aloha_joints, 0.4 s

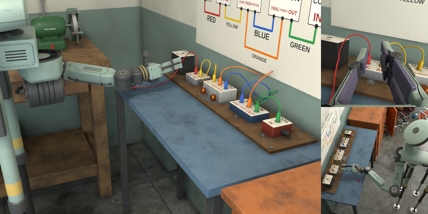R joints -99 85 101 131 25 -47 67, 764 242 112, 97 21 12, 19 -97 16, 23. Torso joints 589. Base. Camera 235 -1085 542, 30 86 -41, 94 -33 -1
[-1.721, 1.487, 1.757, 2.287, 0.430, -0.813, 1.175, 0.19, 0.589, 0.000, 0.000, 0.000]

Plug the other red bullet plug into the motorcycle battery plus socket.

[-1.971, 1.246, 1.678, 2.297, 0.697, -0.317, 0.927, 0.19, 0.589, 0.000, 0.000, 0.000]
